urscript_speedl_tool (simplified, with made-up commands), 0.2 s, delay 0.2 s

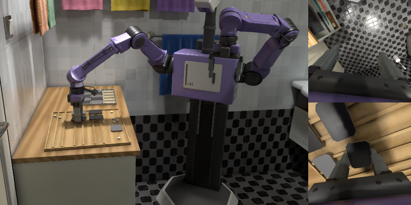R -354 562 1388, 0 100 -1, 4 -1 -100, 52. L 279 279 1148, 0 100 0, 92 0 -39, 94. Base. Camera 597, 1 33 95, 100 -3 0

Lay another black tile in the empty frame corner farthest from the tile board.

right: speedl(in_tool([0.029, -0.171, -0.059, 0.00, 0.00, -0.04]), a=5)
right: rq_move(135)
left: speedl(in_tool([0.000, 0.000, 0.000, 0.00, 0.00, 0.00]), a=5)
left: rq_move(0)
set_base([0.000, 0.000, 0.00])
